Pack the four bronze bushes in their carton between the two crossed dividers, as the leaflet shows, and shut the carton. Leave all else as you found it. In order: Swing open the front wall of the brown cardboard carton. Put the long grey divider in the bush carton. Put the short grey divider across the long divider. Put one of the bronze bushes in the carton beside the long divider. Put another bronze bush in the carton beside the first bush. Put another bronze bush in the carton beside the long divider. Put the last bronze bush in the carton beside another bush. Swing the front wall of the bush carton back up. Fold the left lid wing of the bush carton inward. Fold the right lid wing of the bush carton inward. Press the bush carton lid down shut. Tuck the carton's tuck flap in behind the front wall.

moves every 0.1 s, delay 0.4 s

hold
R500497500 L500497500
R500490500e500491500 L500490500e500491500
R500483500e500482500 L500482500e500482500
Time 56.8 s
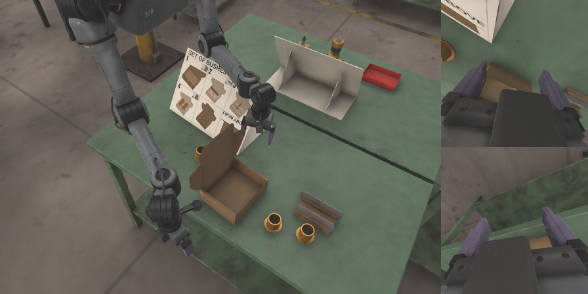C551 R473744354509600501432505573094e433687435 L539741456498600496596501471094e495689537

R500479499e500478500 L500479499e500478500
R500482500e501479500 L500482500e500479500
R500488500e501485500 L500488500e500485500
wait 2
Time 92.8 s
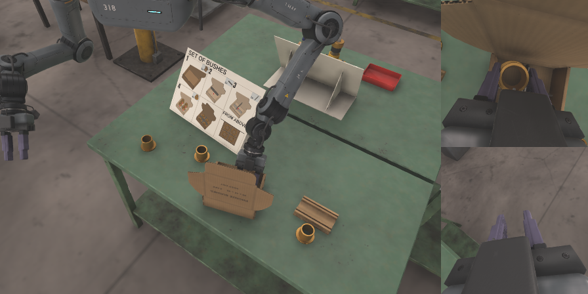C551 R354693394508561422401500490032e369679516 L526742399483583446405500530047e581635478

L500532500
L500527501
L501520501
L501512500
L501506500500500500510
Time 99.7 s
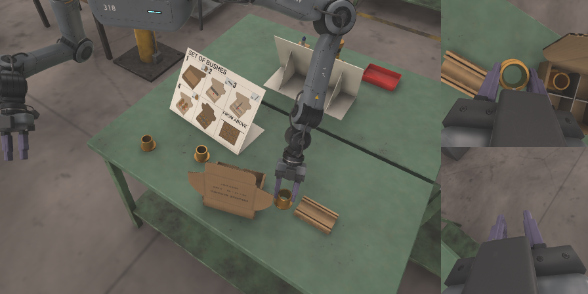C551 R354693394508561421401500490032e368679516 L556742393487584448403501525047e585623471

L476499525
L487499513500501500500
L496499504
hold
hold
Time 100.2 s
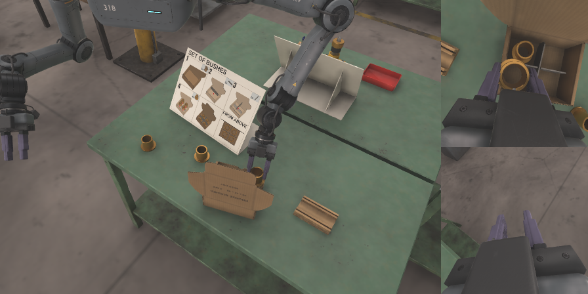C551 R354693394508561422401500490032e368679516 L535742415485584449404501529047e585623478

L500505499500500501500
L500511498
L499519499
L499526499
L500531499
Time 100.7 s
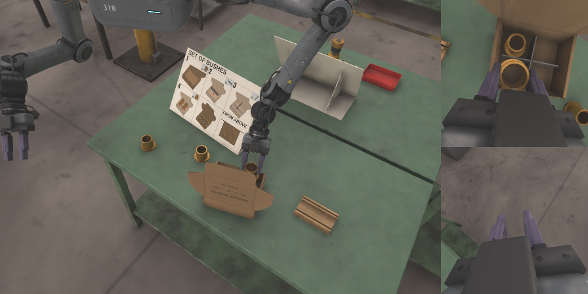C551 R354693394508561422401500490032e368679516 L532742419485584449404501530047e585624480

L500531499
L500527501
L500522501
L501514500
L501508499500500500510
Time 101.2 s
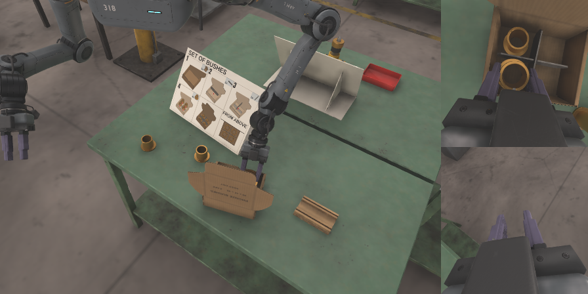C551 R354693394508561422401500490032e368679516 L531754418484584449404500529047e579636485

L501503500500501500507
hold
L501502501
hold
hold
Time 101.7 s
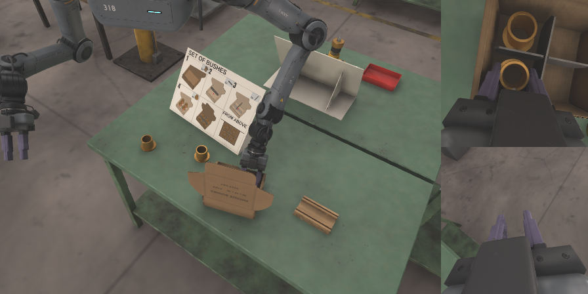C551 R354693394508561422401500490032e368679516 L531765417484584448404500530047e574646487

L499499500
hold
hold
hold
L500491500
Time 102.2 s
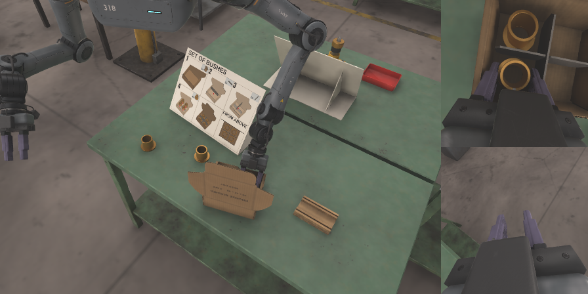C551 R354693394508561422401500490032e368679516 L532766418484584449405500530054e573646487

L500481500
L501472500500499500500
L498466502
L491467508500496500500e513476496
L483473515500492500514e506487503
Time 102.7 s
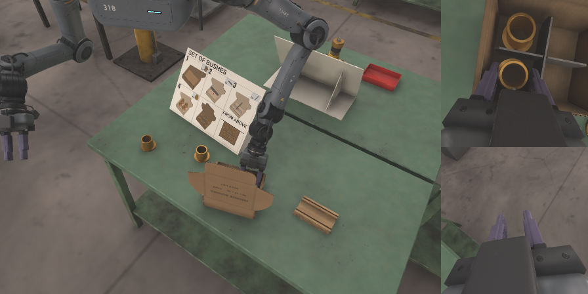C551 R354693394508561421401500490032e368679516 L531763418484584449405500530054e574645487

L472483525500488500500
L466491533500485500500
L462496537500484500500
L462497537499483500500
L462497538499483500500
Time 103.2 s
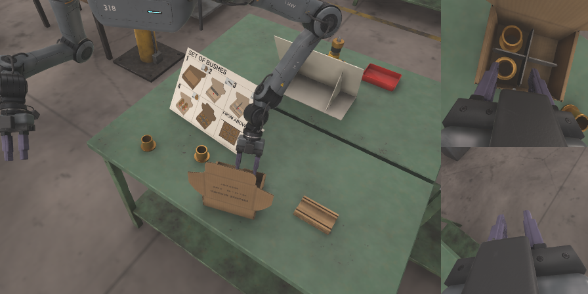C551 R354693393508561421401500490032e368680516 L526746422488584448402500522055e581633486

L462496538500483500500
L462496538500483500500
L462497538500483500500
L463498538500483499500
L465498536500484499500e441509529
